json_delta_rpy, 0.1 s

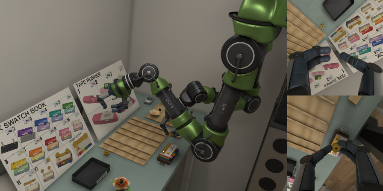R 323 59 927, 5 3 -100, -87 -50 -6, 14, tips 0 -15 144, 12 14 145, -12 18 146. L 537 260 1076, 42 3 -91, 64 70 32, 20, tips 0 19 129, 12 -18 131, -12 -18 131. Base. Camera -7 1119 1675, 37 -81 -46, -88 -46 9

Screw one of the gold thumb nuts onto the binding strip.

{"right": {"position": {"x": -1.1, "y": 1.2, "z": -4.4}, "rotation": {"roll": 0.0, "pitch": 0.1, "yaw": 0.2}, "grip": 0.00}}
